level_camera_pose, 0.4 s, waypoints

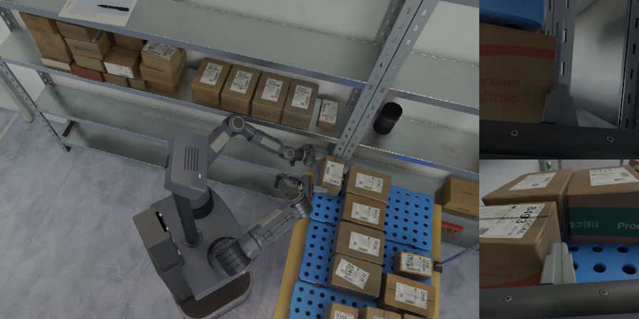R 459 1720 784, 97 24 -8, -9 4 -99, 0. L 477 1716 973, 93 35 10, -10 -2 100, 0. Base. Camera 2583, 2 87 49, 100 -2 0
R615930446597524492491504401000 L619929493593535510490498600000 B500500500

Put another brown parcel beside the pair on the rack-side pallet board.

R614932448597524494493505400000 L619932491593535507492500600000
